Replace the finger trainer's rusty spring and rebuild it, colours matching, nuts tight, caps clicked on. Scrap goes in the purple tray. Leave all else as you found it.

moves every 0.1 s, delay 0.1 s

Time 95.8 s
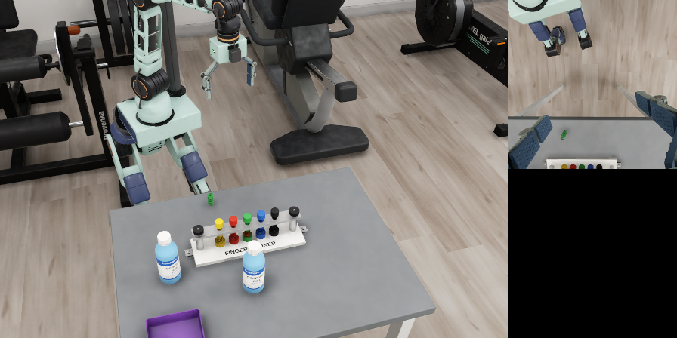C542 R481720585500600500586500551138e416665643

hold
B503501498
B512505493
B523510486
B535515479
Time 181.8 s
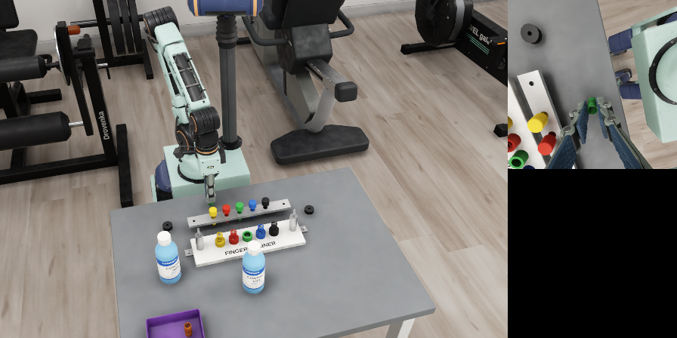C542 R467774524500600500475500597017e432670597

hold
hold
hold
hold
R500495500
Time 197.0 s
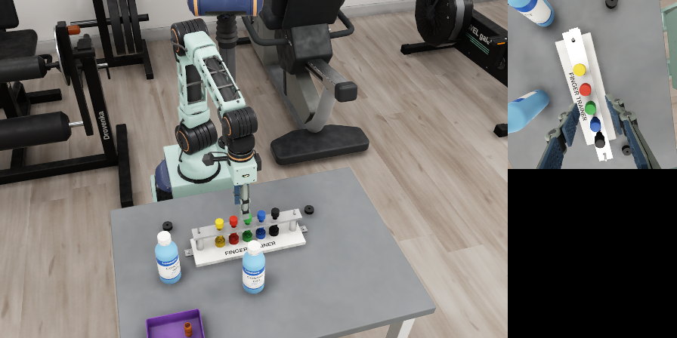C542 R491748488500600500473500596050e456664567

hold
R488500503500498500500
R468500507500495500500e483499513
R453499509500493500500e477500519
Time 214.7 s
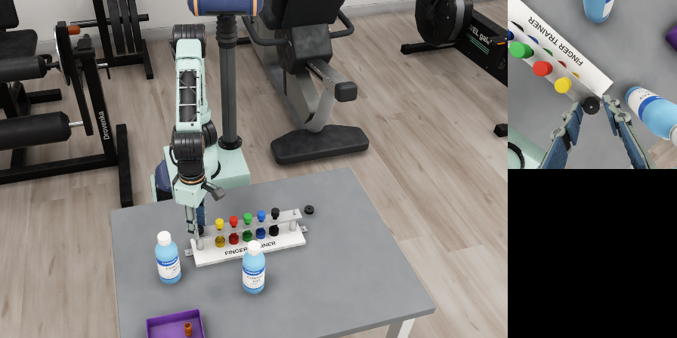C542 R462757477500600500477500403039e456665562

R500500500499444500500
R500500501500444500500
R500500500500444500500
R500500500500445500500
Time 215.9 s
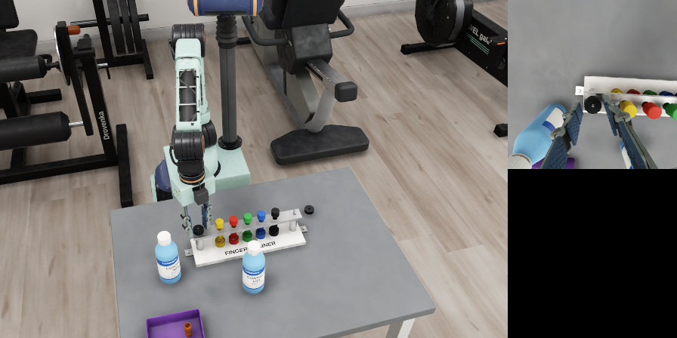C542 R462757477500600500577500564039e456665562

R500500500500444500500
R500500500500444500500
R500500500500444500500
R500500500499444500500
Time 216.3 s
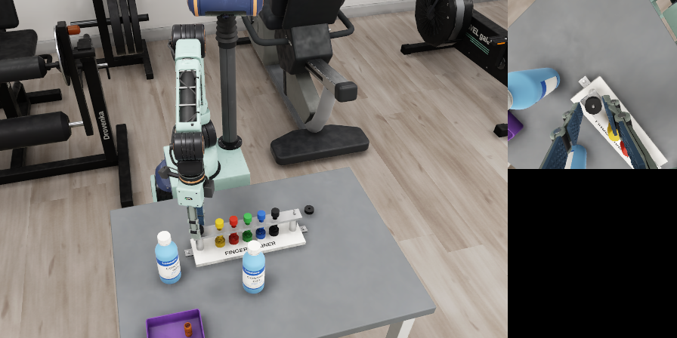C542 R462757477500600500505500600039e456665562

R500500500499445500500
R499500500500444500500
R500500500500444500500
R500500500500447500500
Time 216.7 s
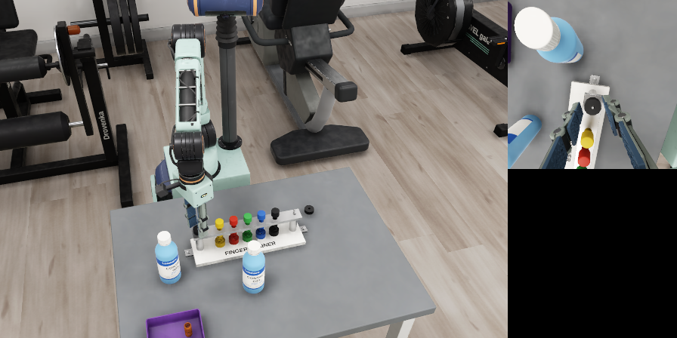C542 R462757477500600500429500571039e456665562

R500500500499456500500
R500500500499468500478
R500500500500481500500
R500500500500490500500
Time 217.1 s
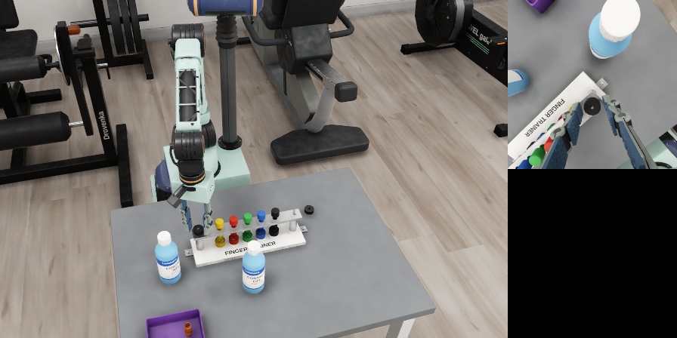C542 R462757477500600500402500520037e456665563

hold
hold
hold
hold
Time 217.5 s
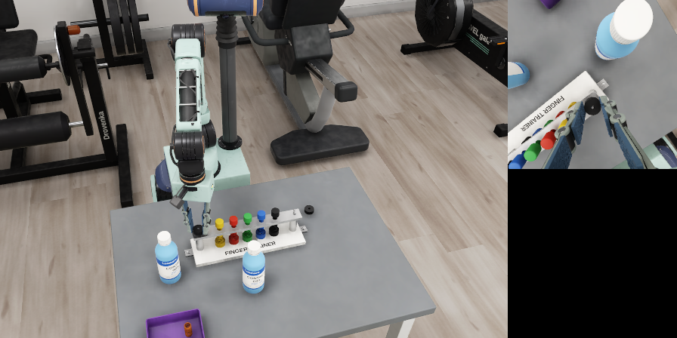C542 R462757477500600500401500514029e456665562

R499500500500514500500
R499500500500529500500
R499500500501542500500
R500500500501551500500
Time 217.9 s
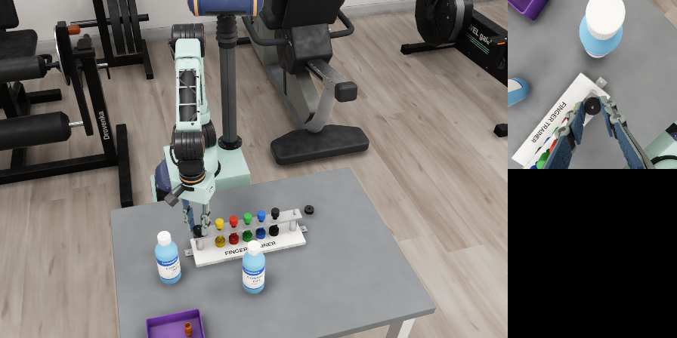C542 R462757477500600500409500541029e456665563

R500500500500555500500
R500500500500556500500
R500500499500555500500
R500500499501555500500
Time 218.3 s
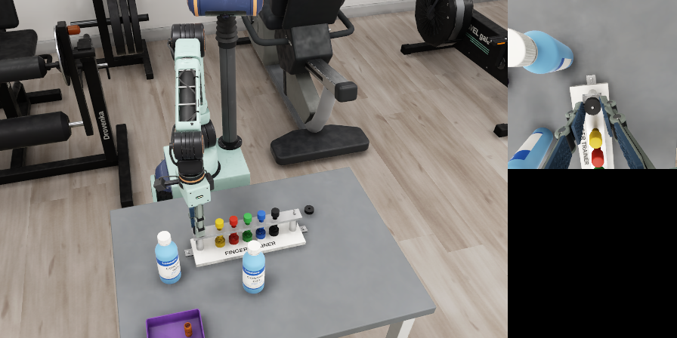C542 R462757478500600500467500595029e456665563

R501500499501556500500
R501500498501555500500
R501500498501556500500
R500500498501556500500
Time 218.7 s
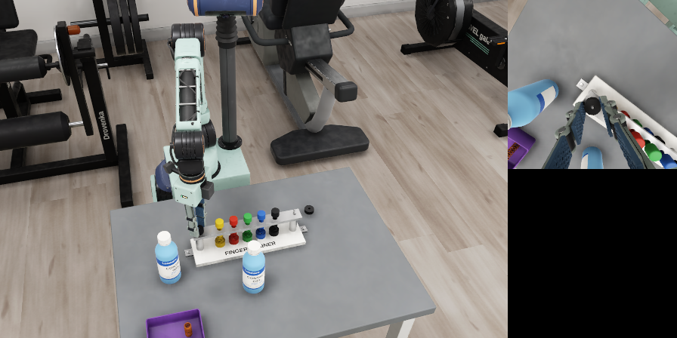C542 R462757478500600500548500588029e456665563

R500500498500555500500
R500500497500556499500
R500500497500556499500
R500500497500556500500
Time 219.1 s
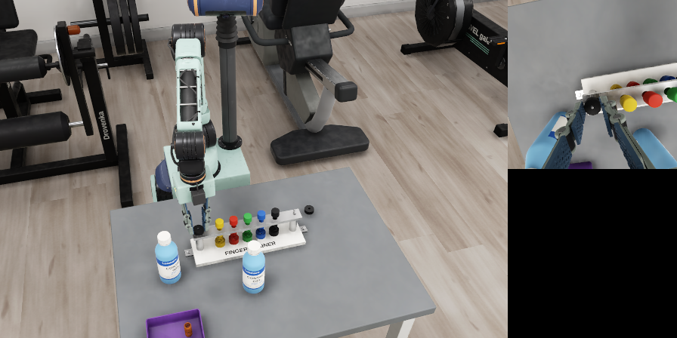C542 R462757478500600500597500525029e456665562

R499500497500556500500
R499500497499555500500
R499500497499556500500
R499500497499557500500
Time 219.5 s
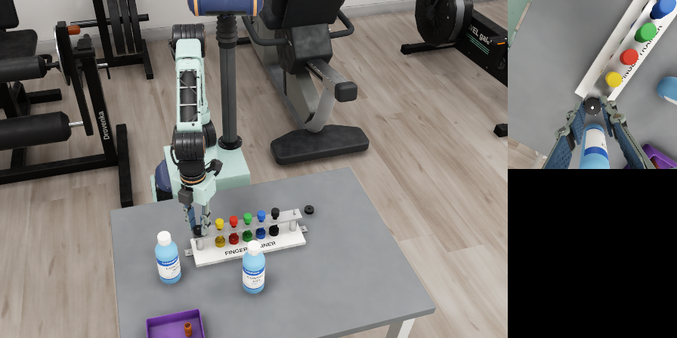C542 R462758478500600501584500446029e456665562

R498500497499556501500
R498500498500555501500
R498500498500556501500
R498500498500556501500
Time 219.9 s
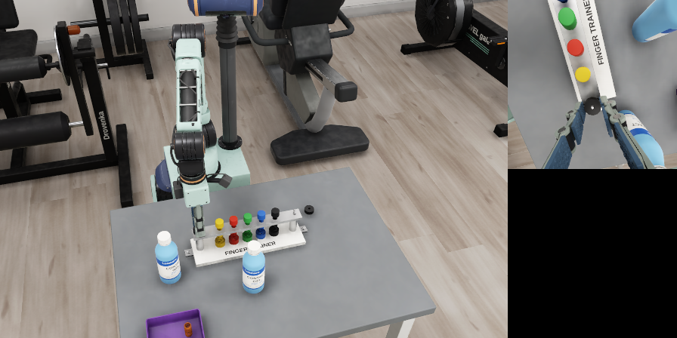C542 R462758478501600500516500401029e456665562

R498500498500555501500
R498500499500556501500
R498500499500556500500
R498500499500554500500
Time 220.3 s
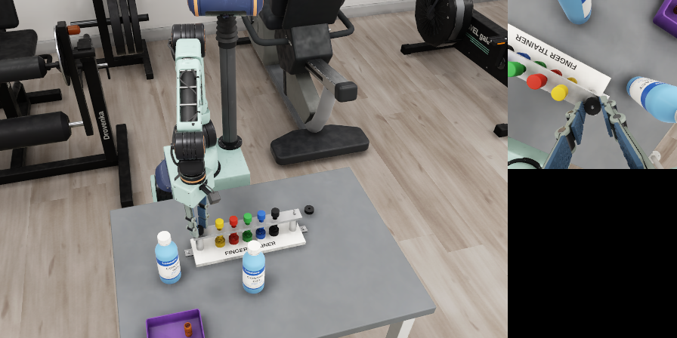C542 R462758477500600500438500422029e456665562

R498500499501546500500
R499500499501534500510
R499500499500508500500
R499500499499483500500
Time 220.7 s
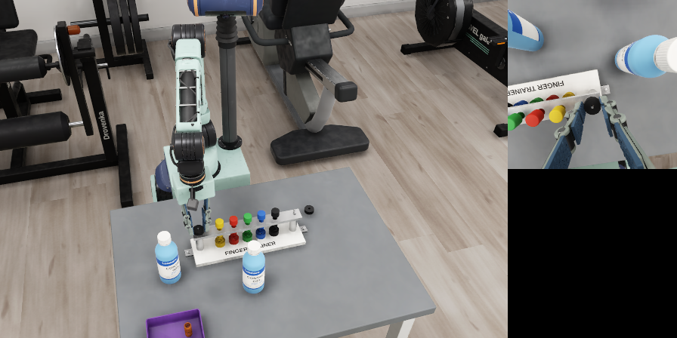C542 R462758477500600500405500468032e456665562

R500500501500475500500
R500500500500478500500
R500500500500481500500
R500500500500482500500
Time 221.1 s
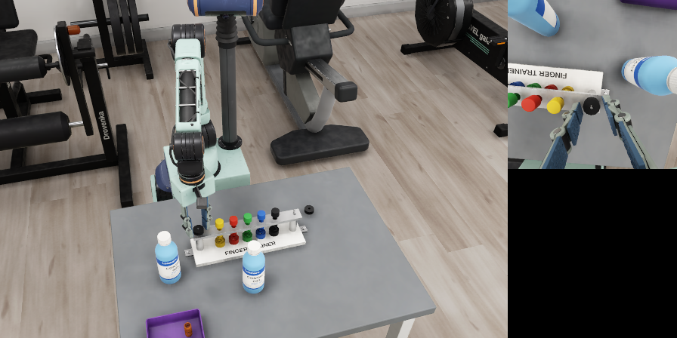C542 R462758477500600500421500439039e456665562

R500500500500482500500
R500500500500479500500
R500500500500466500500
R500500500500453500500
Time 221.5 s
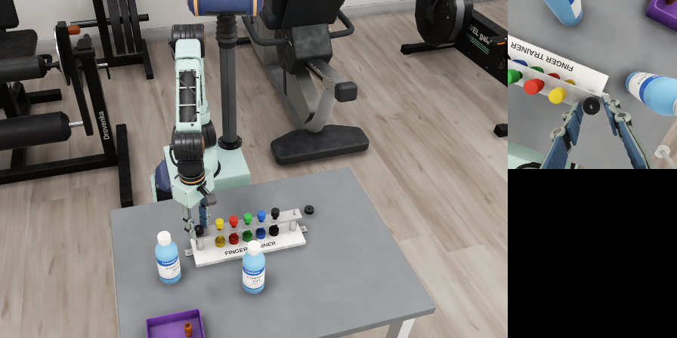C542 R462758477500600500444500417039e456665562

R500500500500446500500
R500500500499445500500
R500500500499444500500
R500500500500445500500
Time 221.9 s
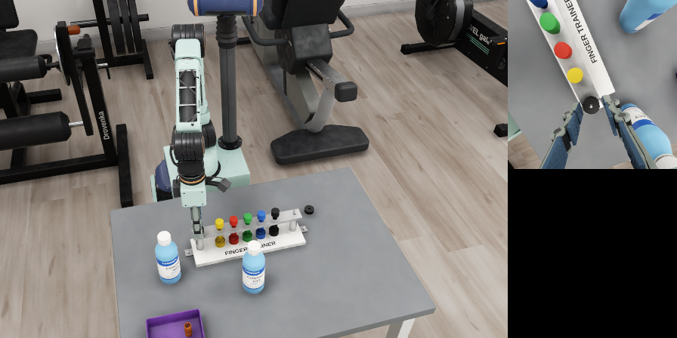C542 R462758477500600500520500402039e456665562

R500500500500445500500
R500500500500444500500
R500500500500444500500
R500500500500444500500
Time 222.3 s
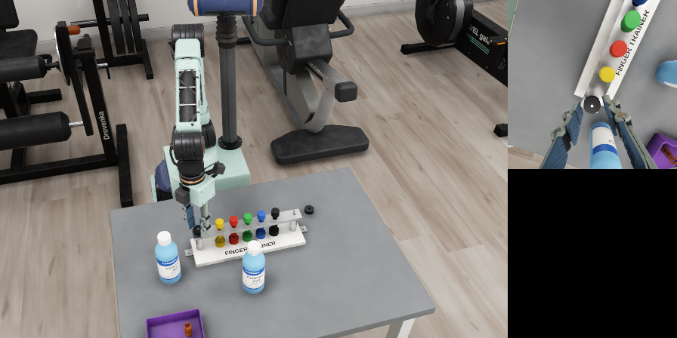C542 R462758477500600500586500448039e456665562

R500500500500445500500
R500500500500445500500
R500500500500445500500
R500500500500446500500
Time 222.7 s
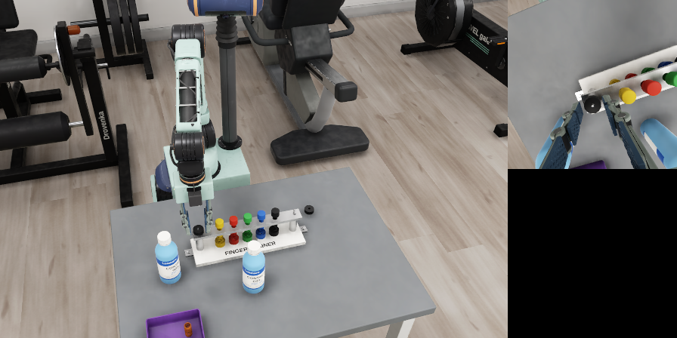C542 R462758477500600500596500528039e456665562

R500500500499455500500
R500500500500468500478
R500500500500481500500
R500500500500490500500
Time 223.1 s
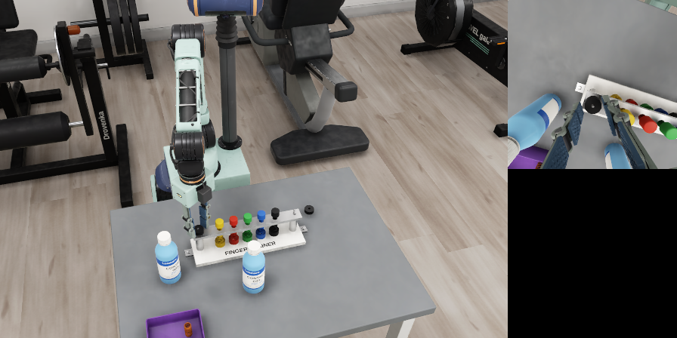C542 R462758477500600500564500577032e456665562

hold
hold
R498500499500514500500
R498500499500530500500
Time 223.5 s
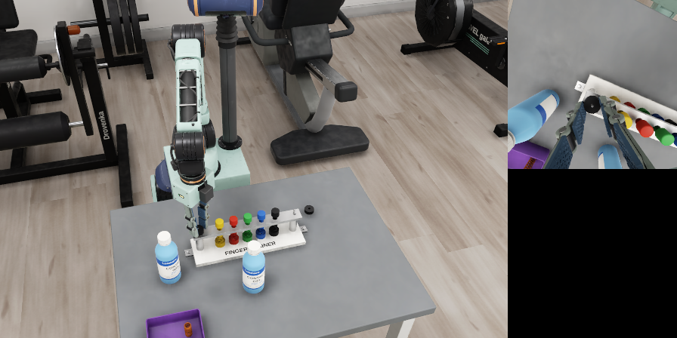C542 R462758478500600500561500579027e456665562

R498500499500544500500
R500500500500488500500
hold
hold
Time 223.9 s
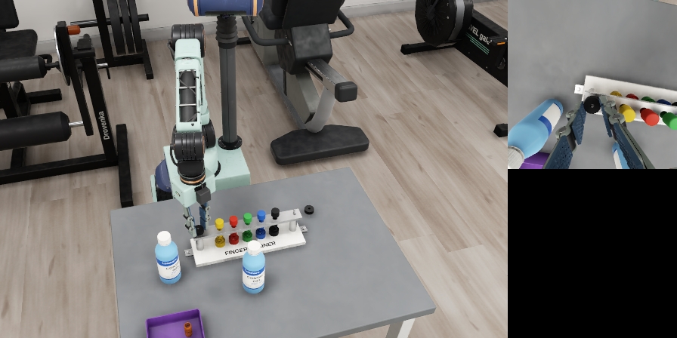C542 R462758478501600500570499571027e456665562

hold
hold
R500500500500510500500
R500500500500521501500
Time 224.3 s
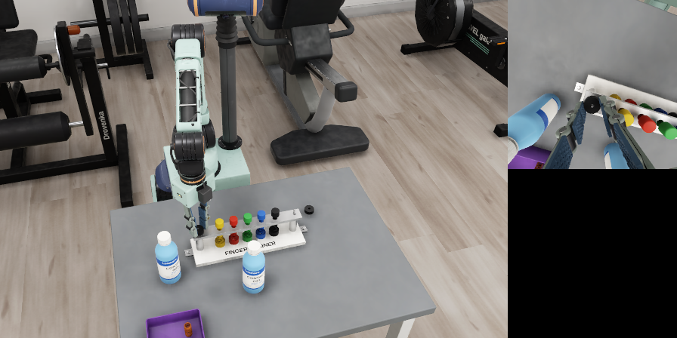C542 R462758478500600500567499574027e456665562

R500500500499528501500
R500500500500529500500
R500500500500530500500
R500500500500528500500
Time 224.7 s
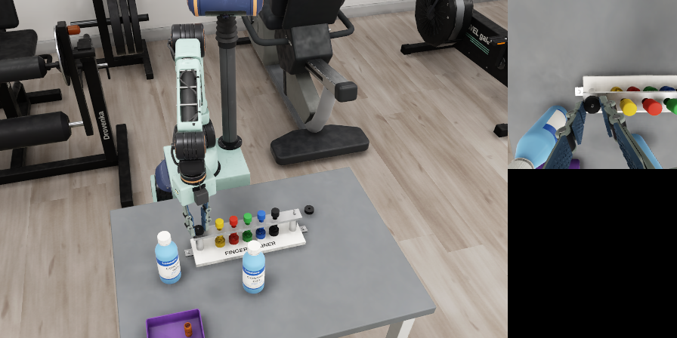C542 R462758477500600500589500545028e456665562

R499500501500518500500
hold
R500500501
hold
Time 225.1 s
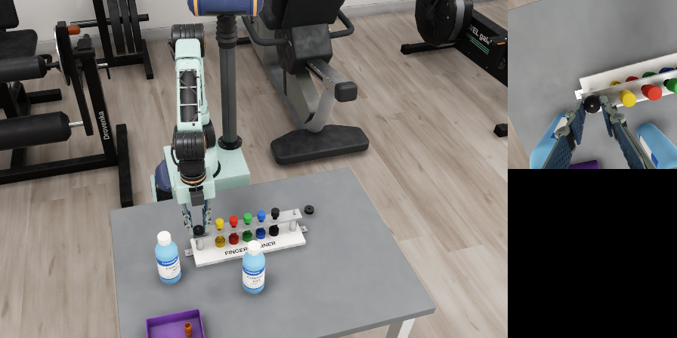C542 R462758477500600500597500526029e456665562

R500500501500503500500
R500500501500511500500
R500500501500520500500
R500500500500524500500
R500500499500523500500
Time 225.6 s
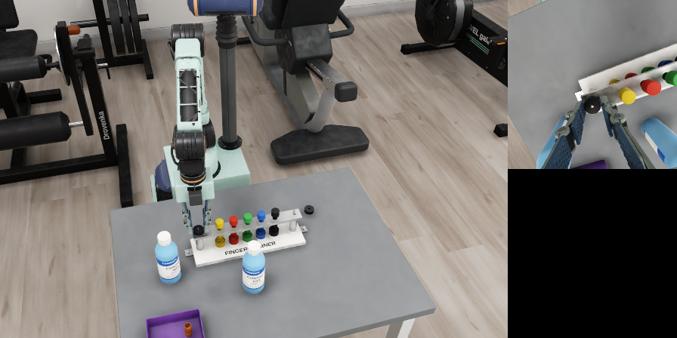C542 R462758478500600500599501512029e456665563

R500500499500515500500
hold
hold
R501500501500510500500
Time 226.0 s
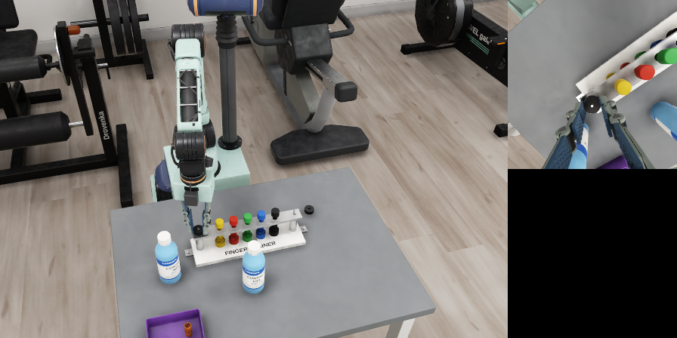C542 R462758477499600500600500490028e456665562

R501500501500520500500
R501500500500523499500
R501500500500523499500
R501500500500516500500
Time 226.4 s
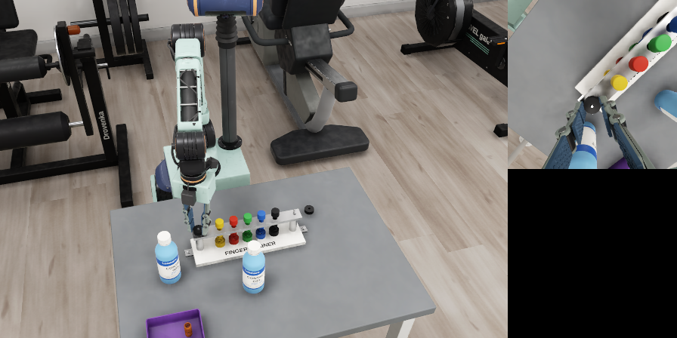C542 R462758478499600500595500470028e456665563

R501500500500507500500
hold
hold
R501500500500502500514
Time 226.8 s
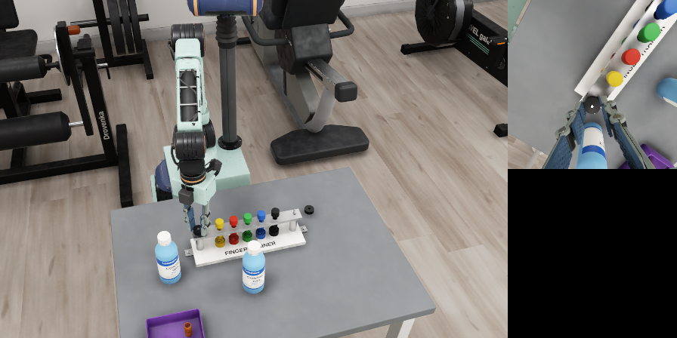C542 R462758478499600500591500458028e456665563

hold
hold
hold
R500496500
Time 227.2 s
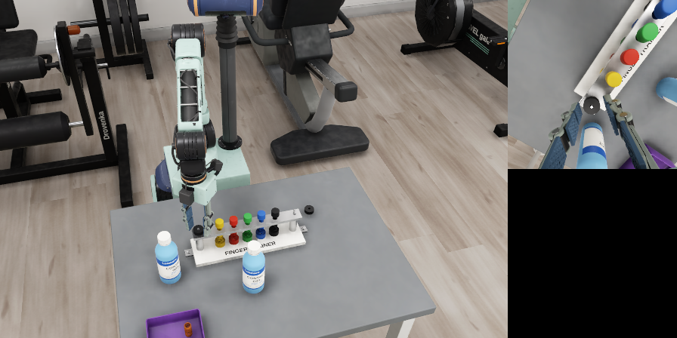C542 R462758478499600500590500457043e456665563

R500490500
R501481501
R504472502
R513466506
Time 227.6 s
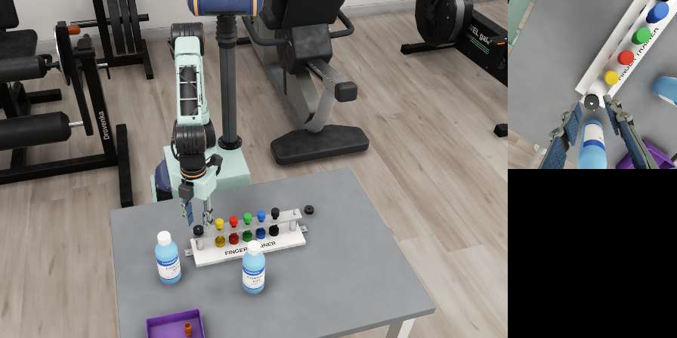C542 R463752478499600500590500457043e455664564

R526466513
R538471519
R545481522
R548490523501500500503
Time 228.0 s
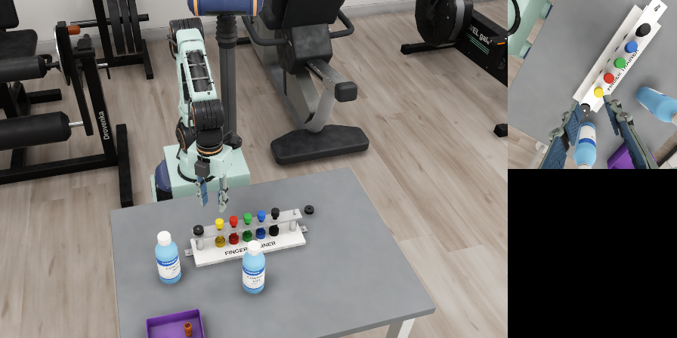C542 R475738484499600499590500457043e454664569

R549497523
R550500524501494499500
R549501524500484499500
R549502524500471499500
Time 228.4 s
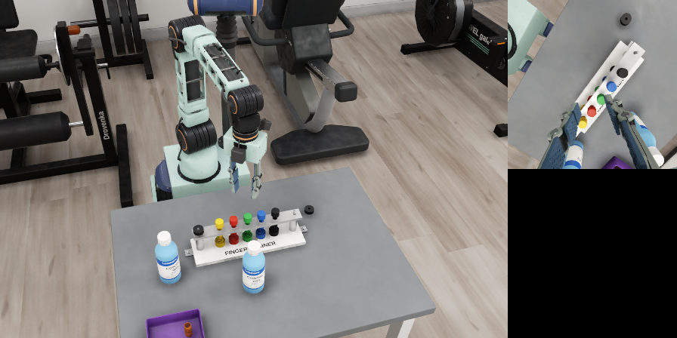C542 R497737494499600500593501463046e454664571

R550504524501459500500
R550507523501451500500
R547511522501447499500
R545516522501445499500
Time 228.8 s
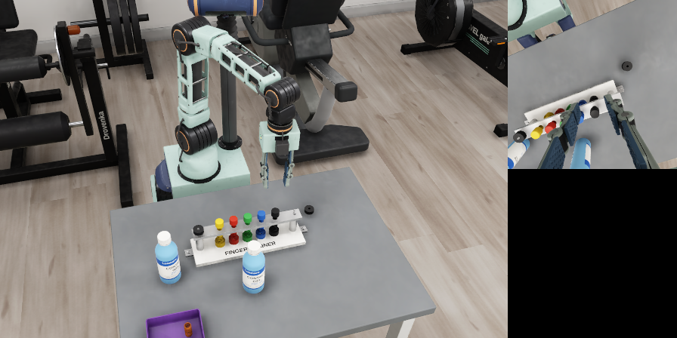C542 R518739504499600500597501525046e458664569

R544522521500444499500
R539530519500445499500
R533537516501446499500
R526543511501450500500
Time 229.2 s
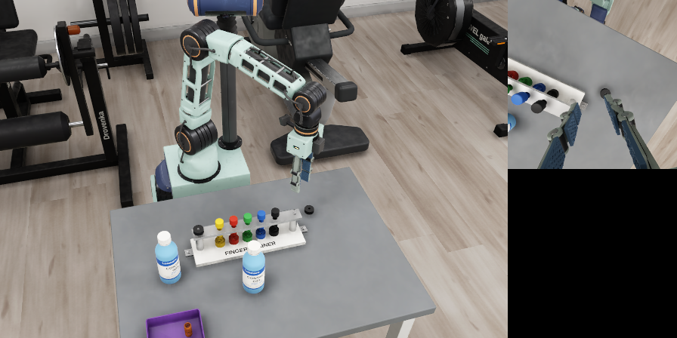C542 R536750513499600500547501588046e465665565

R517545507500458499500
R509538505500468499500
R503526502500480499500
R501515500500490499500
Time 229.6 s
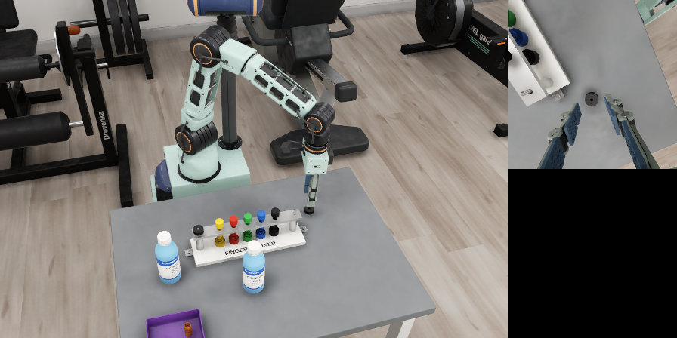C542 R542767516499600500492500600046e472667559

hold
hold
hold
hold
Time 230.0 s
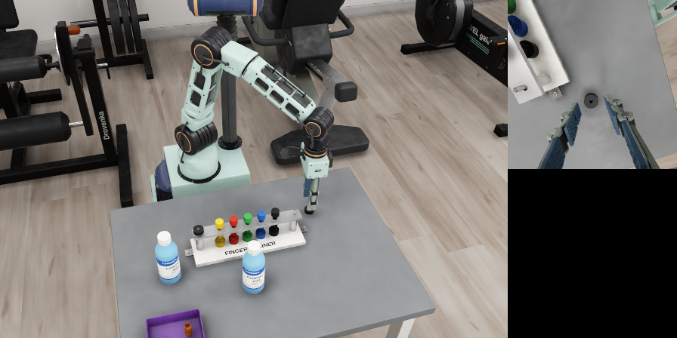C542 R543770516500600500487500599046e472667558

R500503499
R501507498
R501513498
R500516498
R500514499
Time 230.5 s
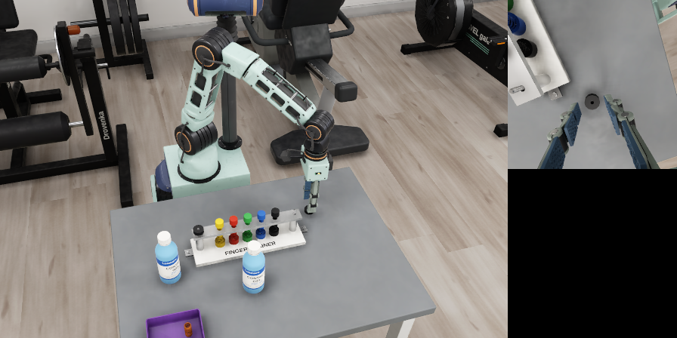C542 R543773516500600500487500599046e473668557

R500510500
hold
hold
hold
